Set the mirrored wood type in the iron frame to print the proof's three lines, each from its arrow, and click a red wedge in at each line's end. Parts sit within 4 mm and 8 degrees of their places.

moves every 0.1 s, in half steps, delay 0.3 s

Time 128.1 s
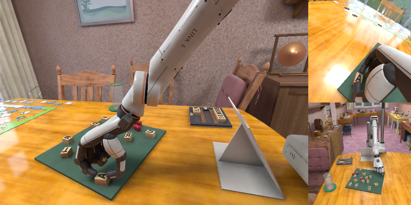C520 R459588333497598482402500519016t524539654i525591656m508562605r486557594l470556585e566453327

R517446516m500500496r500500496
R532452532m500500496r500501496l501501497
R553464555499500498500m500500496r500501496l500501497
R573476576m500500496r500501496l500501497
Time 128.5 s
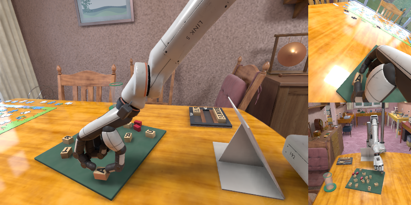C520 R460580334496598483402500519015t524540655i525591656m509562598r486557588l470556579e572448327

R586488590499498498500m500500496r499501496l500501497
R591496595499498496500t502516493m500501496r499501497l500501497
R594502598
R594502598499500496500m500502498r500502498l500501498
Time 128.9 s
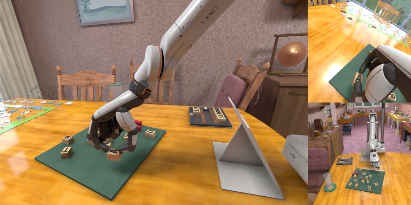C520 R472573347497598482402500520015t524540655i525591657m509562593r486558583l470558575e582443331

R594502598499498496500
R594500598499498496500
R594500598499500496500
R593502596499500496500
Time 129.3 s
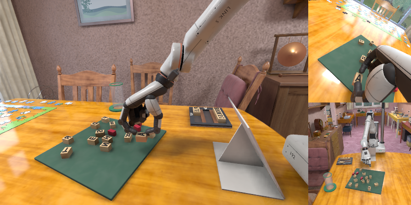C520 R491573368499598481402502519016t524540655i525591657m509564590r486560580l469559573e591441337

R594502598499498496500
R594502600499498494500
R590500597
R592500598
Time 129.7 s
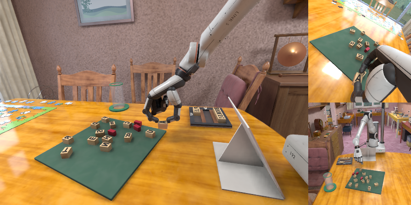C520 R511573389500598481402504519016t524540655i525591657m509564589r486560580l469559572e597441344

R593500596499500496500
R592500598
R587504594499498496500
R586510590
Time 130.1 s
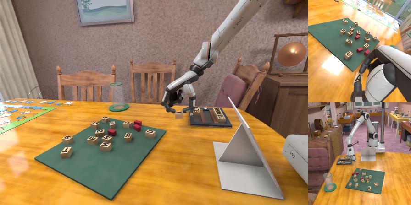C520 R531573410502598480402506518016t524540655i525591657m509564589r486560580l469559572e602444354

R573522575501500496500
R555534556501500496500
R531542534
R515544516
